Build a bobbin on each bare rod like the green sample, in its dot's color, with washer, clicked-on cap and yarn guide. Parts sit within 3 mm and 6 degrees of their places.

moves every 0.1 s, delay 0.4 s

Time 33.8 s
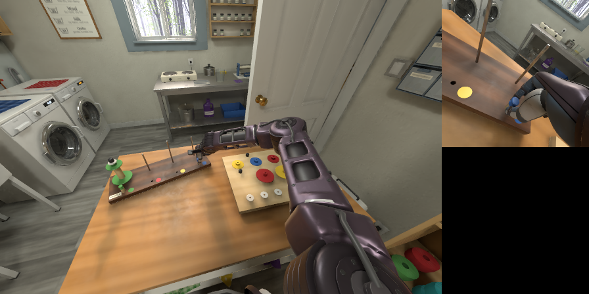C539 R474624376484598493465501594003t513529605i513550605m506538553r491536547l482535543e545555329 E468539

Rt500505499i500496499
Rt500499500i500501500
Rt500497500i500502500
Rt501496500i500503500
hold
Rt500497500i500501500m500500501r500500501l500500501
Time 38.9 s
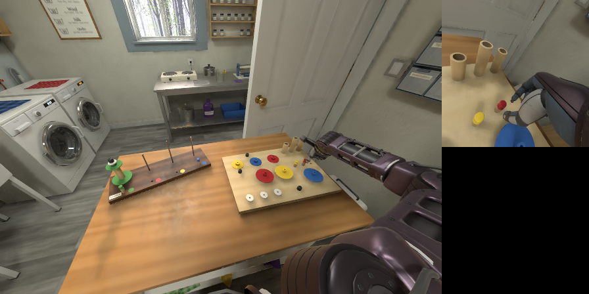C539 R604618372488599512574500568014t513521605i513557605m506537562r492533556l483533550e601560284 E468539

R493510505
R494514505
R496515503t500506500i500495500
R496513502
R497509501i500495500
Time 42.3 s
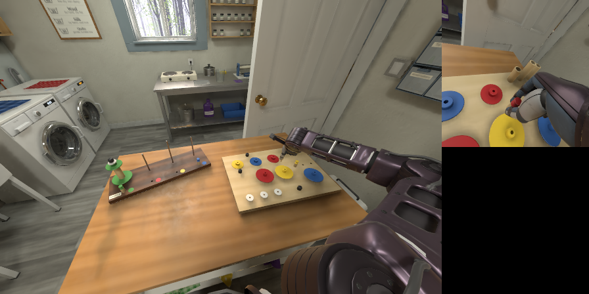C539 R567612370487598511562499578003t513529605i513550606m506538552r491535547l482535543e598558291 E468539

R443502492499493501500
R442502492500493501500e470493529
R442501491500493500500e465492530
R442501491500492500500e463493529
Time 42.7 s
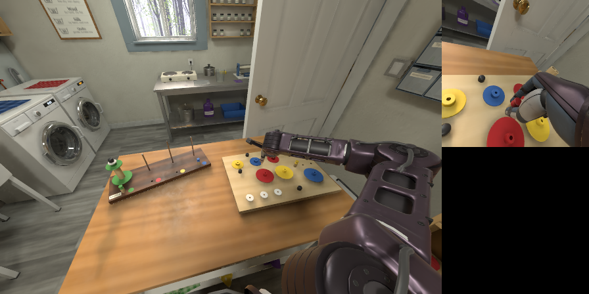C539 R541613366486599510553499585003t513529605i513549605m506538552r491536547l482535543e589555304 E468539

R443501491500492500500e459493527
R442501491500492500500e454489526
R443501491500493500500e452488523
R442501491500493500500e449486520
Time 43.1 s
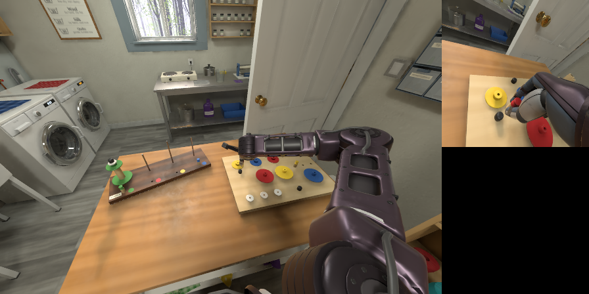C539 R518614363485599508544499590003t513529605i513549605m506538552r491536547l482535543e576552316 E468539

R442501492500493501500e449488516
R443501491500492501500e449492512
R443501491500492500500e447490508
R443501491500493500500e447493505
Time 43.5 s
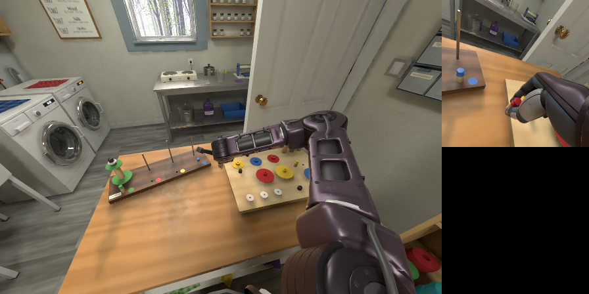C539 R495614360484599506534499594003t513529605i513549605m506538552r491536547l482535543e557547325 E468539

R442500491500493500500e448496501
R442501491500492500500
R443501491500492500500t502513496i502488496
R443500491500493501500
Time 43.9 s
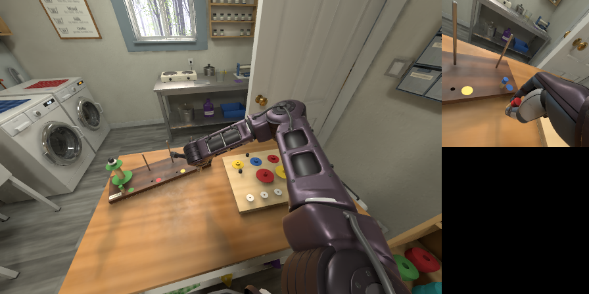C539 R472615357484599504524500597003t513529605i513549605m506538552r491536547l482535543e535543329 E468539

R443501490500493501500e453506490
R445502491501493501500
R454502492501494500500
R464502494501495500500
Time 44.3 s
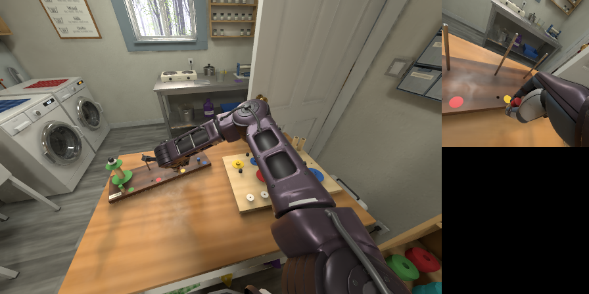C539 R449615353483599502514500599003t513529605i513550606m506538552r491536547l482535543e515545328 E468539

R475503496500496501500
R481504496500497501500
R489505497
R495504498
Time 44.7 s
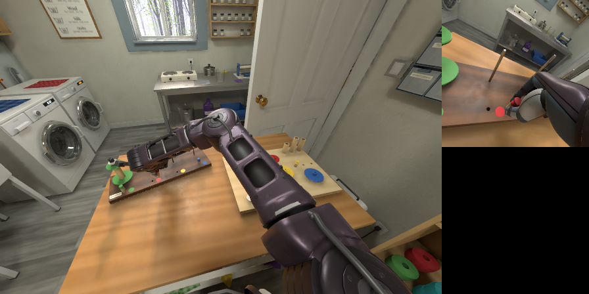C539 R430617351483599501506500600003t513529605i513550606m506538552r491536547l482535543e500548323 E468539

hold
hold
hold
hold
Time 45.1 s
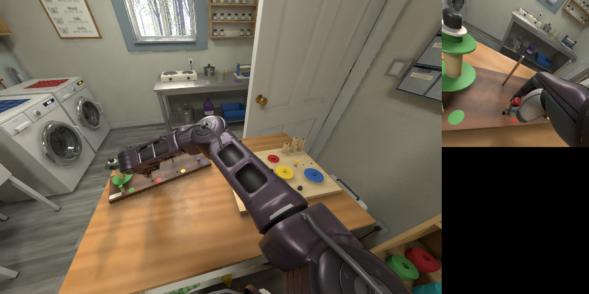C539 R425619350483599500503500600003t513529605i513550606m506538552r491536547l482535543e496551321 E468539

hold
R501499499
hold
hold
R500500498
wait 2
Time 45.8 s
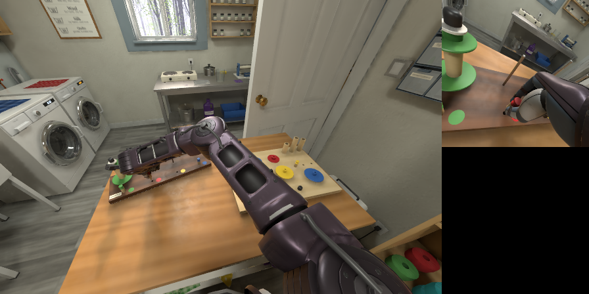C539 R425619350483598500503500600003t513529605i513550606m506538552r491536547l482535543e496551321 E468539

R500500499
R500502499
R500504499
R500505498
R500505498
R500505498
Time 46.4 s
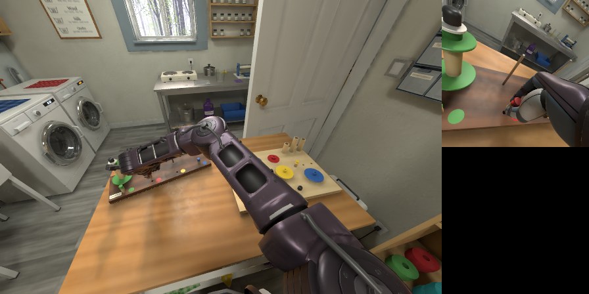C539 R425619350483598500503500600003t513529605i513550606m506538552r491536547l482535543e496552321 E468539

R500504499
R499504499
R500499499
hold
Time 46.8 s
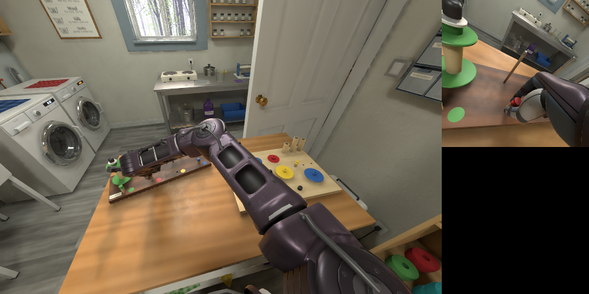C539 R425622349483598500503500600003t513529605i513550606m506538552r491536547l482535543e496553321 E468539

hold
hold
hold
hold
